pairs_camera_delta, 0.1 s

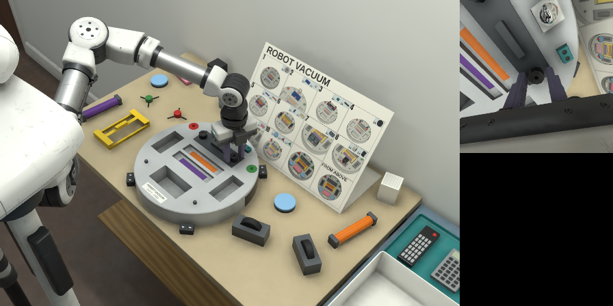R 12 4 1425, 1 69 72, 91 -31 29, 32. Base. Camera 1906, 0 -70 -72

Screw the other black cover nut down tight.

rotation rx=-0.1 ry=-15.1 rz=-15.2 grip=-20 | base forward=+0 left=+0 turn_left=+0.0
